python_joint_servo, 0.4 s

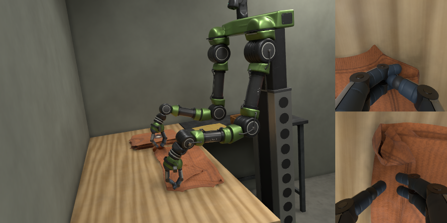R joints 7 1 107 10 -69 166, 533 -262 63, 0 0 -100, -99 -11 0, 15, tips 0 -16 146, 12 15 147, -12 15 147. L joints 6 12 87 16 -61 155, 603 250 16, 0 0 -100, 96 -28 0, 0, tips 0 -5 139, 12 7 141, -12 8 141. Torso joints 648. Base. Camera 956 1495 646, -27 -94 -20, -95 30 -12
right.servo_j([0.130, 0.023, 1.866, 0.167, -1.206, 2.900])
right.gripper.move(0.015)
right.move_thumb(0.000, -0.016, 0.146)
right.move_index(0.012, 0.015, 0.147)
right.move_middle(-0.012, 0.015, 0.147)
left.servo_j([0.105, 0.201, 1.512, 0.276, -1.069, 2.703])
left.gripper.move(0.000)
left.move_thumb(0.000, -0.005, 0.139)
left.move_index(0.012, 0.007, 0.141)
left.move_middle(-0.012, 0.008, 0.141)
torso.move(0.648)
base.move(0.000, 0.000, 0.000)

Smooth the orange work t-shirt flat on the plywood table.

right.move_thumb(0.000, -0.017, 0.146)
right.move_index(0.012, 0.015, 0.146)
left.servo_j([0.105, 0.202, 1.501, 0.277, -1.059, 2.699])
left.move_thumb(0.000, -0.023, 0.125)
left.move_index(0.012, 0.022, 0.131)
left.move_middle(-0.012, 0.023, 0.132)
